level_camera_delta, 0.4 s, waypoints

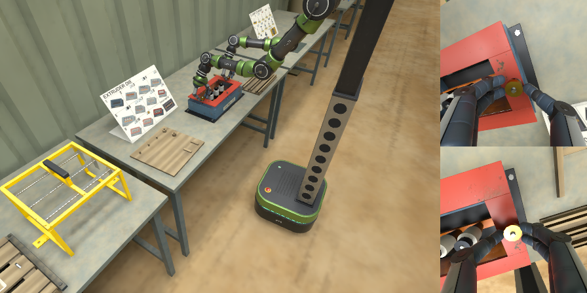R 64 871 1628, 7 100 7, 68 -10 72, 26, tips 0 -24 145, 12 18 146, -12 20 146. L -100 870 1371, 8 100 5, -85 10 -52, 28, tips 0 24 145, 12 -22 147, -12 -20 146. Base. Camera 1846, 1 68 73, 100 -1 0

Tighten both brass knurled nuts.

R498500500499381500498t500502500i500499500m500499500 L498499499499381501501t500499500i500499500m500498500 B501500500
